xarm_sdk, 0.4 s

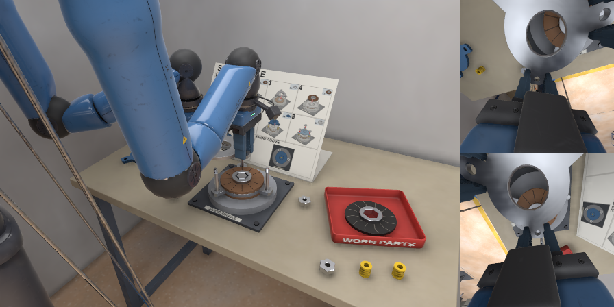R 438 -124 148, -1 1 -100, 99 13 -1, 28. L 360 -22 149, -1 0 -100, -39 -92 0, 28. Base. Camera -140 -574 586, 65 56 -52, 63 -77 -4
right.set_servo_cartesian([438.2, -123.8, 147.9, -179.5, -0.6, 97.3])
right.set_gripper_position(253)
left.set_servo_cartesian([359.7, -21.6, 148.6, -180.0, 0.5, -22.7])
left.set_gripper_position(253)
base.move(0.0, 0.0, 0.0)

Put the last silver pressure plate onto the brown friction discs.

right.set_servo_cartesian([447.3, -182.2, 143.5, -179.9, 0.1, 97.0])
right.set_gripper_position(0)
left.set_servo_cartesian([368.3, -78.6, 146.3, -180.0, 0.0, -22.6])
left.set_gripper_position(8)
base.move(0.1, 0.1, 0.0)
